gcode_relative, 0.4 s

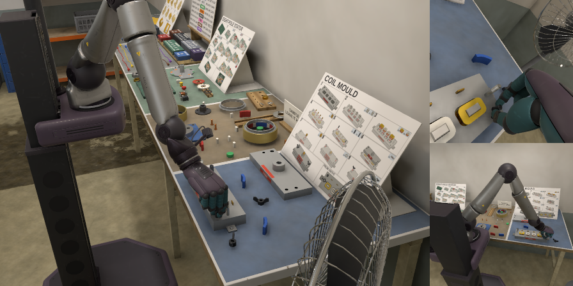R 305 -486 46, 3 -6 -100, 50 -86 7, 0, tips 16 38 124, 16 58 125, 7 45 63, -10 43 56, -22 41 51. Base. Camera 46 -1335 706, 26 85 -46, 95 -32 -4

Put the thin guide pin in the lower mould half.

G91 G1 X0.0 Y0.0 Z0.0 A0.0 B0.0 C0.0 S4.8
M100 (thumb) -0.2 -3.9 0.3
M100 (index) -0.4 4.0 0.5
